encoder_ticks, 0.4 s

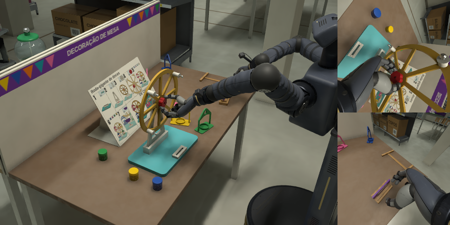R joints 88 30 -92 118 -132 93 -39, 528 -46 117, 24 40 -89, 73 -67 -11, 50, tips 15 14 124, 24 79 126, 6 79 125, -10 40 66, -21 39 60. L joints 8 129 -29 129 -149 45 76, 481 536 258, 97 24 1, 11 -51 85, 33, tips 15 -23 124, 24 -70 125, 6 -71 125, -10 -43 56, -22 -42 51. Torso joints 575. Base. Camera -457 1439 1049, 60 -59 -54, -70 -71 0
3051,2387,1003,3392,545,3103,1606,50,15,14,124,24,79,126,6,79,125,-10,40,66,-21,39,60,2135,3517,1715,3521,355,2557,2918,33,15,-23,124,24,-70,125,6,-71,125,-10,-43,56,-22,-42,51,575,0,0,2048

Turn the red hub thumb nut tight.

3051,2387,1002,3391,545,3102,1605,50,14,14,124,24,80,126,6,79,125,-10,40,66,-21,39,59,2136,3517,1713,3523,356,2557,2918,41,15,-18,124,24,-76,125,6,-76,125,-10,-42,56,-21,-42,51,575,0,0,2048
